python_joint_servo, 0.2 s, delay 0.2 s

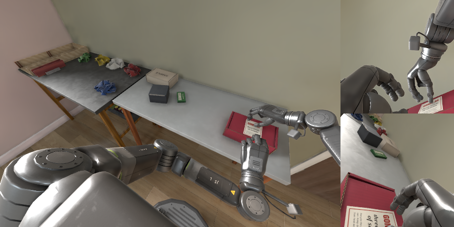R joints 63 28 -57 62 102 -51 -54, 624 -97 888, 15 31 -94, 40 85 34, 24, tips 13 25 126, 23 65 126, 6 64 125, -10 40 66, -21 39 59. L joints 44 -4 -89 92 -56 -101 90, 456 -107 928, 86 7 -50, -49 -16 -86, 20, tips 15 -29 125, 24 -64 125, 7 -64 125, -10 -41 66, -21 -40 59. Torso joints 289. Base. Head 31 45. Camera 80 40 1379, 57 37 -73, 52 -85 -2
right.servo_j([1.105, 0.497, -1.001, 1.081, 1.780, -0.893, -0.947])
right.gripper.move(0.024)
right.move_thumb(0.013, 0.025, 0.126)
right.move_index(0.023, 0.065, 0.126)
right.move_middle(0.006, 0.064, 0.125)
right.move_ring(-0.010, 0.040, 0.066)
right.move_little(-0.021, 0.039, 0.059)
left.servo_j([0.765, -0.064, -1.551, 1.606, -0.979, -1.764, 1.568])
left.gripper.move(0.020)
left.move_thumb(0.015, -0.029, 0.125)
left.move_index(0.024, -0.064, 0.125)
left.move_middle(0.007, -0.064, 0.125)
left.move_ring(-0.010, -0.041, 0.066)
left.move_little(-0.021, -0.040, 0.059)
torso.move(0.289)
base.move(0.000, 0.000, 0.000)
head.move(0.547, 0.790)

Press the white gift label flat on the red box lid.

right.servo_j([1.097, 0.519, -0.998, 1.134, 1.776, -0.895, -0.917])
right.gripper.move(0.022)
right.move_thumb(0.015, 0.027, 0.125)
right.move_index(0.024, 0.064, 0.125)
left.servo_j([0.765, -0.064, -1.551, 1.606, -0.979, -1.765, 1.566])
left.move_thumb(0.015, -0.030, 0.125)
left.move_middle(0.007, -0.064, 0.126)
left.move_little(-0.022, -0.040, 0.059)
head.move(0.546, 0.790)
